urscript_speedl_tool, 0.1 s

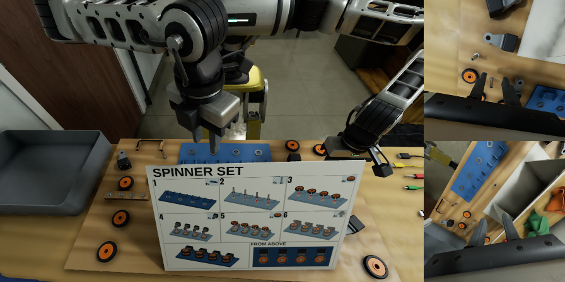R -24 299 237, -1 100 0, 78 1 -63, 34. L 330 506 287, 0 100 0, -100 0 5, 34. Base. Camera 593, -3 78 62, 100 4 0

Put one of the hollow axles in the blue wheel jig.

speedl(in_tool([-0.023, -0.199, 0.188, -0.01, -0.03, 1.30]), a=5) # right
rq_move(176) # right
speedl(in_tool([0.045, -0.103, 0.014, 0.00, 0.00, 0.00]), a=5) # left
rq_move(176) # left
set_base([0.000, 0.000, 0.00])
